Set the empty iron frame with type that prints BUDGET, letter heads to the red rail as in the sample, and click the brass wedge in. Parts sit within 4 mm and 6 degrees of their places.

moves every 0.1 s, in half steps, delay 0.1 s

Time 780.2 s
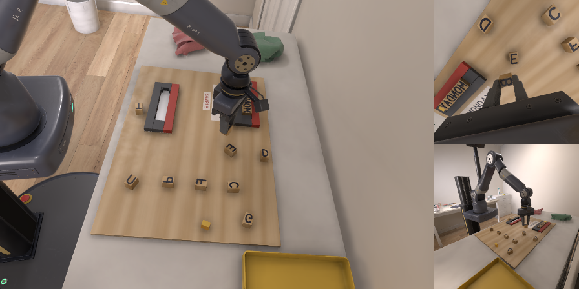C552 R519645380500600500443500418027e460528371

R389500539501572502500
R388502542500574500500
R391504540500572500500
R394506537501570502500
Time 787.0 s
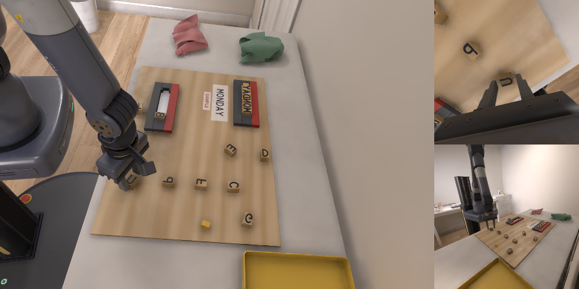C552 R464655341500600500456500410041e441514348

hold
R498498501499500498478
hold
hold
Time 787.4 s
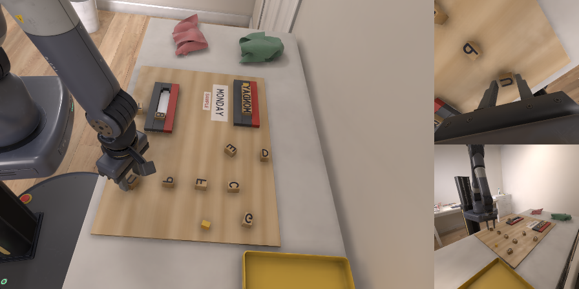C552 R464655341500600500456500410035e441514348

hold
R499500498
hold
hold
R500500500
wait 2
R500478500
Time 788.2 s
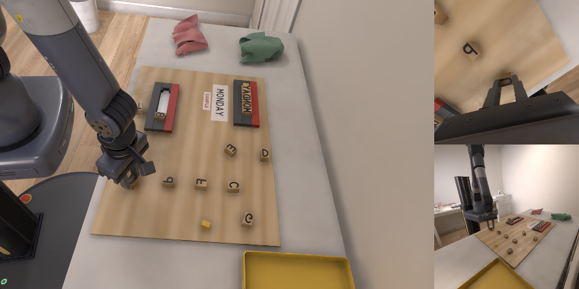C552 R464655341500600500456500410027e441514348

R499458503
R501458515500508500500
R506468534500518500500
R513478566501536502500
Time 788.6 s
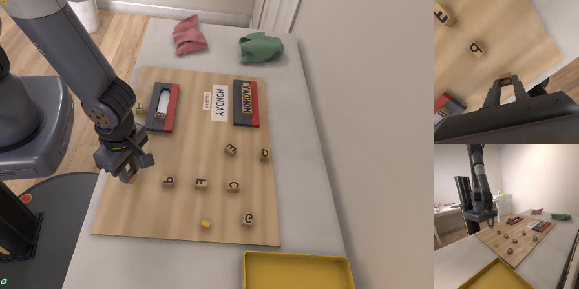C552 R464648342500600500454500411027e435510351

R518486593503552501500
R522494609502562499500
R523498619502568499500
R525502625502572499500
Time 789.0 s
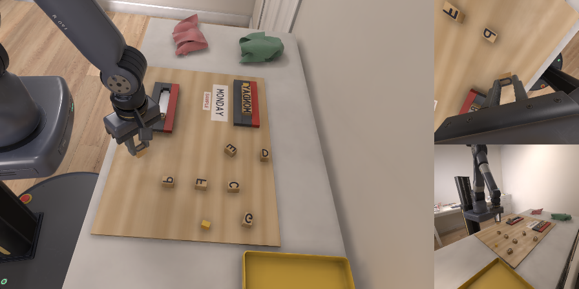C552 R468645360500600499425500433027e433509362

R525504625502570499500
R522506617502566499500
R520508605502560499500
R515506578503544501500
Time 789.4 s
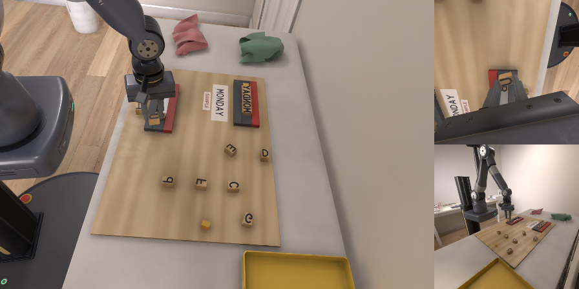C552 R474646387500600499402500479027e436511376

R510504547502528499500
R505502521502514499500
hold
hold
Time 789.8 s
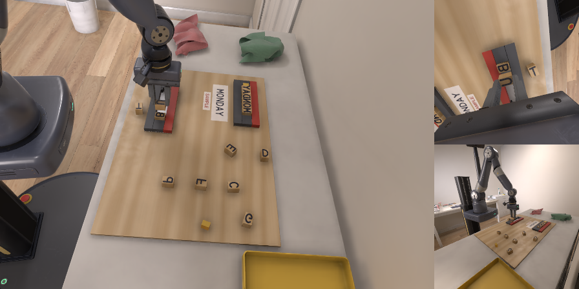C552 R476647399500600500400500503027e438514382

hold
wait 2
R499500496
hold
hold
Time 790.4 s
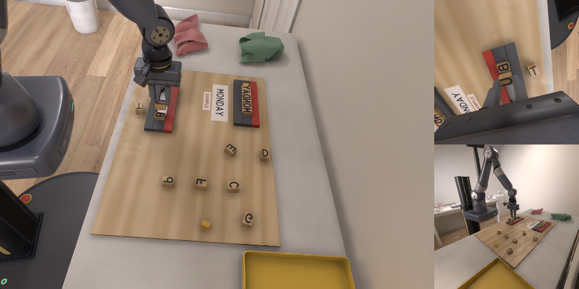C552 R476647399500600500400500503027e438514382

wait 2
R500502500
R500506500
R497510499
R497512499
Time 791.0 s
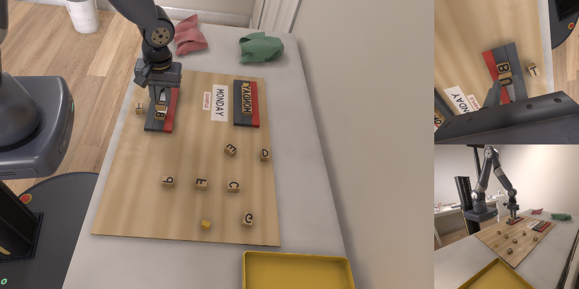C552 R476648399500600500400500503027e439514382

R499510498
R500510500
R499510498
R499510498
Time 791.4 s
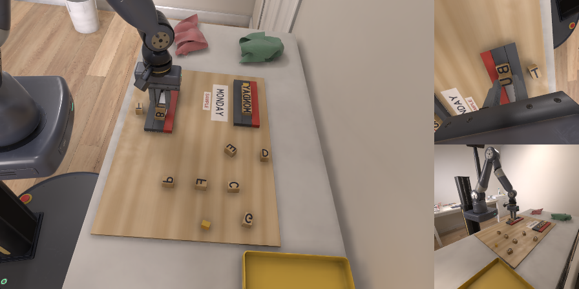C552 R476650399500600500400500503027e441516383

R499510498
R499510498
R499508498
R499506496
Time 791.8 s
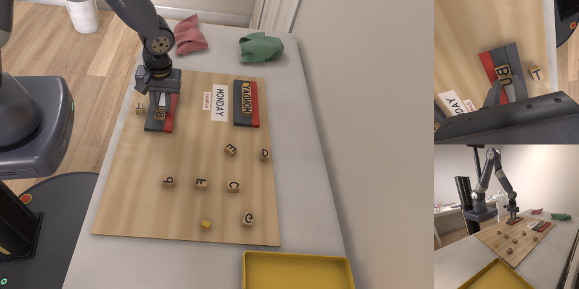C552 R476653399500600500400500503027e443517384

R499504498500500500511
R499502498
hold
hold
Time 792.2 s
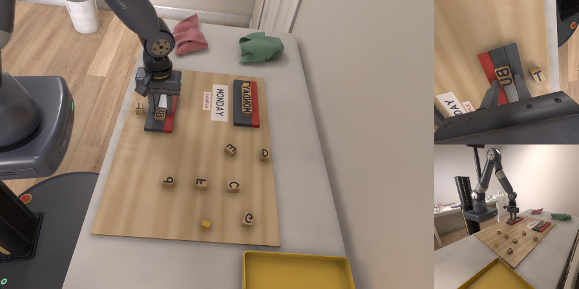C552 R476654399500600500400500503038e444518384

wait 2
R499480498
R501464497500500500503
R510466492500492500500
R527478486500482500500
